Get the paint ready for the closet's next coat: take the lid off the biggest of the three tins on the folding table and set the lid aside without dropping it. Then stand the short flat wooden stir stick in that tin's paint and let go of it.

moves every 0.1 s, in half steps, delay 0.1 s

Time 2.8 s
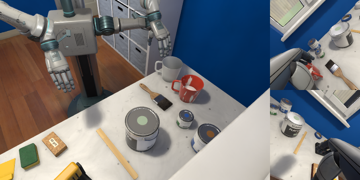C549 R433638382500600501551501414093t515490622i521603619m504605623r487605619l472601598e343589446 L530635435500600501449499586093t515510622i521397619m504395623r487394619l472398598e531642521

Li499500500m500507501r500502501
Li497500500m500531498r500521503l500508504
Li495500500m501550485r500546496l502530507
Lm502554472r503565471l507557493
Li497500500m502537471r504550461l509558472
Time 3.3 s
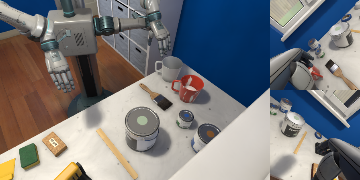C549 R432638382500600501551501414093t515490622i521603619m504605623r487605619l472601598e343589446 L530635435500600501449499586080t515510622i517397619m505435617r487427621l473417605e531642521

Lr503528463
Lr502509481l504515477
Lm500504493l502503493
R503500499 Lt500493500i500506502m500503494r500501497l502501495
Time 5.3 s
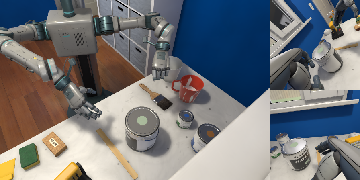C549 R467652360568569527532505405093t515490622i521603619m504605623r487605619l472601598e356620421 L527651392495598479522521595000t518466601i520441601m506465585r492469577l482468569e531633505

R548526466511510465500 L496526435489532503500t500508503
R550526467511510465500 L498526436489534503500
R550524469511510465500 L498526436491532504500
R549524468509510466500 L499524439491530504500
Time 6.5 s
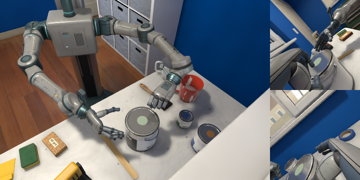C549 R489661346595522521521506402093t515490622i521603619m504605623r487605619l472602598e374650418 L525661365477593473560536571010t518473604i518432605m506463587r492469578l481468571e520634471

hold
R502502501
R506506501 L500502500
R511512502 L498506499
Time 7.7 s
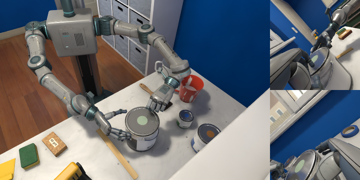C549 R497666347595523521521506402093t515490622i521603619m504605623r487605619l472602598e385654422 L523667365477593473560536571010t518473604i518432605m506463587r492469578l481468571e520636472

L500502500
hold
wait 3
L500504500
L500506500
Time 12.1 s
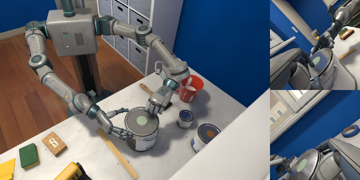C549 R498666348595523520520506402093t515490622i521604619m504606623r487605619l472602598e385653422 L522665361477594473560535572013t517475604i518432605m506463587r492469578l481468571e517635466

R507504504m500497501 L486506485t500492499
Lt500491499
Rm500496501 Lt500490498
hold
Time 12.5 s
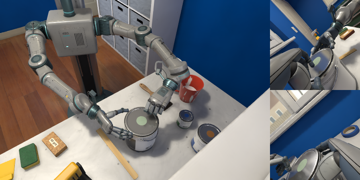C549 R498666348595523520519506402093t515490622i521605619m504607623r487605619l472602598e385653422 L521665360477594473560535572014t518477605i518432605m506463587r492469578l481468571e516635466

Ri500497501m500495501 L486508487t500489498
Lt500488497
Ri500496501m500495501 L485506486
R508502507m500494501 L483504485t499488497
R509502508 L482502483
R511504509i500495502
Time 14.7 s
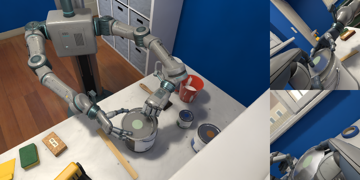C549 R498665347596523519518505402093t515490622i523601619m503609622r487606619l472602598e385653422 L518664357477594473560535572012t518474604i518432605m506463587r492469578l481468571e515635464

Ri493493501m504480503r501499500
Ri493493501m504480503r501500500 L503500502499500502500t500500501
R513504514m504479502r501499500 L502498504495500504500t500499501
R511504513t499502500i492493501m505480502 L500496504491500507500
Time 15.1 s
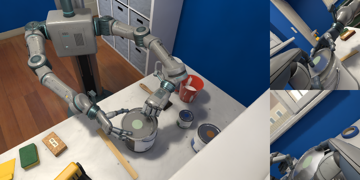C549 R498665347596523519518505402093t515488622i523600620m503607623r488606620l472602598e385653422 L518664358476593473560536571012t517475604i518432605m506463587r492469578l481468571e515635465

R507506511t499503500i492492501m505480502r499500500 L497492505488500509500t500499500
R504506509i492492501m505480502 L497490505486500513500
R500506507t499504500i492492501 L497490505482500515500
R500506504i491491501 L498490503482500515500
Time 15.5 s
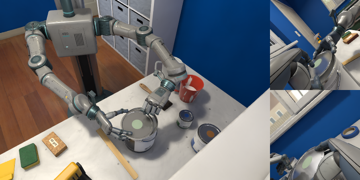C549 R497665347596522519519505402093t515489622i523598620m503605623r487605620l472602598e385653422 L517663358470588465557547568011t517474605i518432605m506463587r492469578l481468571e519637470

R498506503 L497490501482500515500
R497506501m505482501 L497492498482500515500
R496508500t499503500 L498492496481500517500
R497508501m505486501 L499494497482500515500
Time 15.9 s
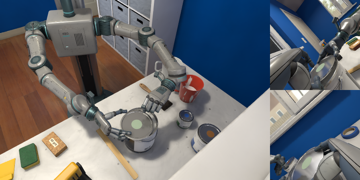C549 R496665346595522520520505402093t516490622i522596621m503601624r487605620l472602598e385654422 L516660358461579453551561560011t517474604i518432605m506463587r492469578l481468571e522641473

R498508499t498503501i491494500m505488501 L499496497486500513500
R498510499i490494500m505490501 L501496498490500508500
Rm506492501
Ri490498499m506495500
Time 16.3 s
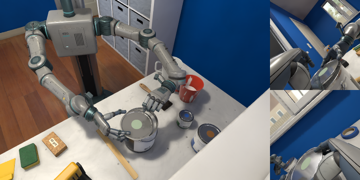C549 R495665346595522521520505402089t515490622i522592622m504596624r487605620l472602598e384654422 L516658357455571446545571554011t517474604i518432605m506463587r492469578l481468571e522644474

Rm506497500
Rt499502500m506499500
Ri489499499m506501500
Rt499501500m506502499 L501502498
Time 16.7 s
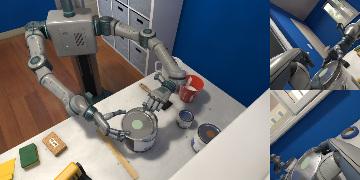C549 R495665346595521521520505402088t514492622i522593621m504597624r487605620l472602598e384654422 L516658357455571446545571554011t517474604i518432605m506463587r492469578l481468571e522644474

Ri489499499m506503499 L499504497
Rm506504499
Rt501499500i488498499m506504499
Rm506505499
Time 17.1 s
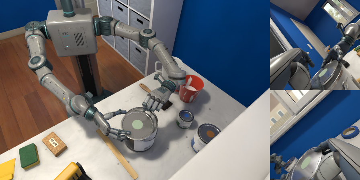C549 R495665346595521521521505402091t514492622i521593621m504603623r487605620l472602598e385654422 L515658357455571446545571554011t517473604i518432605m506463587r492469578l481468571e522644474

Rt501498500 L502504497
Lt500499499
Ri490501498m505499500
hold
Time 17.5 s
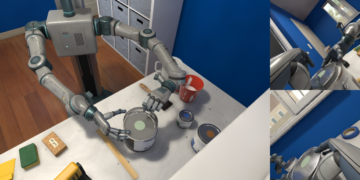C549 R495665346595521521521505402093t515490622i520592622m505607622r487605620l472602598e385654422 L515658357455571446545571554010t517472604i518432605m506463587r492469578l481468571e522644473

Ri490502499m505497501
Ri490502499
Rm504496501
Ri491503498m504495501
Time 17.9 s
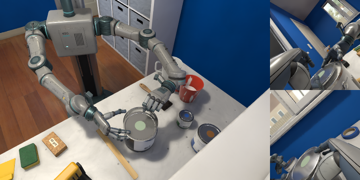C549 R495665346595522521521504402093t515490622i520591622m505607623r487605620l472602598e384654422 L515659357455571446545571554010t517472603i518432605m506463587r492469578l481468571e522644473

Ri491505497 Lt500501501
Ri491506497m504495501
Ri491507497m504494501
Rm503494501
hold
Rm503493501
Lt501501500
Rm503493501
Ri492507498m503493501
hold
Lt500501500
hold
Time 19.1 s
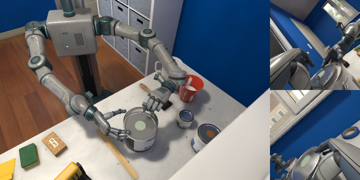C549 R495665346595522521521504402093t515490622i520592621m505605623r487605620l472602598e384654422 L515658357455571446545571554010t518473604i518432605m506463587r492469578l481468571e522644473

Ri492507497
Ri492508497
Rm502494501
Ri492508497
hold
Ri493508497
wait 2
Ri493507498m502495502
Ri493506499
Lt500501501
hold
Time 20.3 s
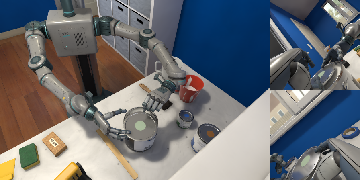C549 R495665346595522521521504402093t515490622i520593622m504604624r487605620l472602598e385654422 L515658357455571446546571554010t518473604i518432605m506463587r492469578l481468571e522644473

Ri494507497
Ri494509497
Ri494510496m502496500
Ri494512495
Ri494510496m502497500 Lt499501500
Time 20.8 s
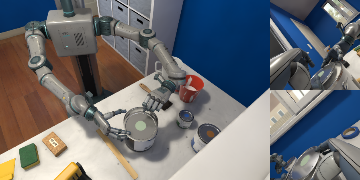C549 R495665346595522521521505402093t515490622i521601619m504602624r487605620l472602598e385654422 L515658357455571446545571554011t518473604i518432605m506463587r492469578l481468571e522644473

Rm502499500
Ri494503498m502500500
Ri494501499
Ri494500499m502500500 L504502500
R499508495504500500500i494499500m502500500 L509500505
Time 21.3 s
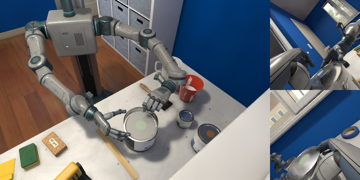C549 R495665346595522521521505402093t515490622i521602619m504603623r487605620l472602598e385654422 L516658357455571446545571554010t517473604i518432605m506463587r492469578l481468571e522644473

R499508495507500500500i494497500m502501500 L513500505
R499508495508500498500i494496501 L514498504500498500500t501500500
R498504496513500494500i494495501 L513498498500496500500
R498504496520500489500i495494501m503502499 L513500494500496500500
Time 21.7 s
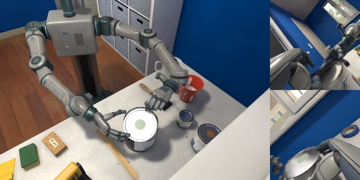C549 R495665346596518523521509403093t515490622i521601619m504603624r487605620l472602598e385655422 L519658358455571445545571555011t517474604i518432605m506463587r492469578l481468571e523643474

R497504494524500486500i495493501m503503499 L510502492
R497504494524500486500i495492501 L506502494500498500500
R496502495521500487500i495492501m503504499
R498504496518500490500m503504499
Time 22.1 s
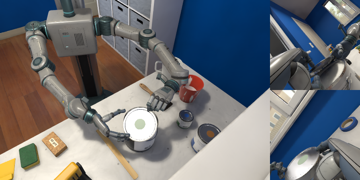C549 R495664345597504524523521405093t515490622i521598620m504603623r487605620l472602598e387656423 L520658357456571445544571556011t518473604i518432605m506463587r492469578l481468571e522643473

R499506497512500495500i495492502m502504499
Ri495492501
hold
Ri496494501
R502506501503500499500i496494501
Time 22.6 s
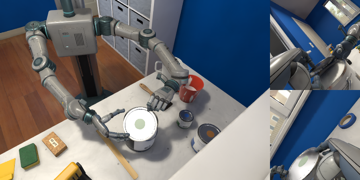C549 R494664345597501524523525406093t515490622i520595621m505606622r487605620l472602598e388656423 L520658357456571444544571556011t518473604i518432605m506463587r492469578l481468571e522643473

Rm501501500
hold
R502506501i496496500
Rm500500501
Ri497497500m500499500
Ri497498500m500499500 Li500499500
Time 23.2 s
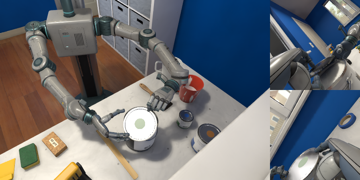C549 R494664345597500524523525406093t515490622i520594621m505607623r487605620l472602598e388657423 L520658357456571444544571556011t518473604i518432605m506463587r492469578l481468571e522643473

hold
Rm500499500
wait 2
Ri498499500 Li500501500
Rm500499501
hold
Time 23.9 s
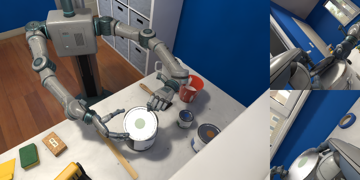C549 R495664345597500524523525406093t515490622i520593621m504606623r487605620l472602598e388657423 L520658357456571444544571556011t518473604i518431605m506463587r492469578l481468571e522643473

Li499501499
Ri498500500m500499500
Rm500499500
hold
hold
Ri499501500
Li499500500
hold
Ri499502499 Li500500501
Ri499503499m500500499
hold
Ri499503499m500501500
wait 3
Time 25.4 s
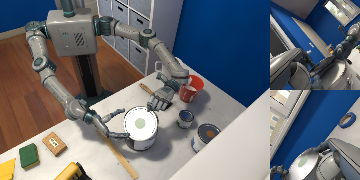C549 R495664345597500524524525406093t515490622i521595621m504606623r487605620l472602598e388657423 L520658357456571444544571556011t518473604i518432606m506463587r492469578l481468571e522643473

hold
hold
Ri498501500
Ri498500500
hold
hold
Ri499500500
hold
Ri499499500
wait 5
Ri498499500
hold
hold
hold
L498500499495498504500
Ri498498501 L497498498489498510500
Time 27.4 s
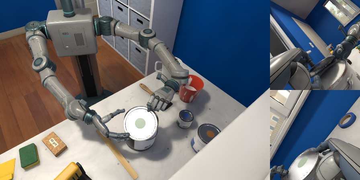C549 R495664345597500524524525406093t515490622i521594621m504606623r487605620l472602598e388657424 L520658357456570444544571555011t518473604i518432606m506463587r492469578l481468571e523644474

L495496497483498513500
Ri499498500 L492496493479496516500
Ri499499500 L492496493477494516500
Ri499501500 L495496493477494516500
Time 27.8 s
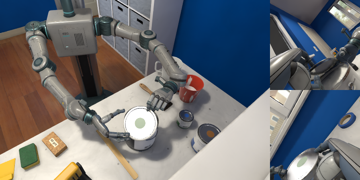C549 R495664345597500524523525406093t515490622i520592622m504606623r487605620l472602598e388657424 L518656356451558434534582546011t518473604i518432606m506463587r492469578l481468571e524649476

Ri499502500 L495496493479496516500
Ri499502499 L493496491482496515500
Ri499503499 L493498491484496511500
Ri499504499 L497500494489498507500
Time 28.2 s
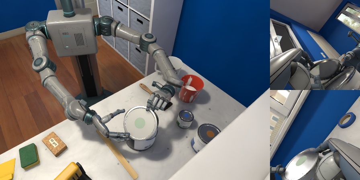C549 R495664345597500524523526406093t515490622i520593622m504606623r487605620l472602598e388657424 L517655354448542425523591535011t518473604i518432606m506463587r492469578l481468571e523654476

Ri500504499m500499500 L499500497494500503500
hold
Ri500502499
hold
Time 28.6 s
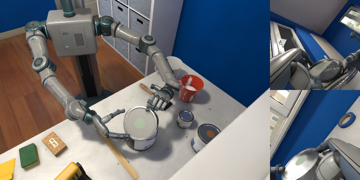C549 R495664345597500524523526406093t515490622i521598620m504605623r487605620l472602598e388657424 L517654353448537423521593531011t518473604i518432606m506463587r492469578l481468571e523655475

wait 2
Ri500499500
Ri500498501 L498498499
Ri500497501
Ri500502500
Ri500504499m501500500
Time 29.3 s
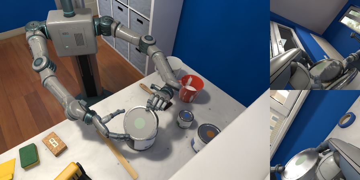C549 R495664345597500524523526406093t515490622i521596621m504605623r487605620l472602598e388657424 L516654353448537423521593531011t518473604i518432606m506463587r492469578l481468571e523655475

Ri501506498
hold
Ri500503499
hold
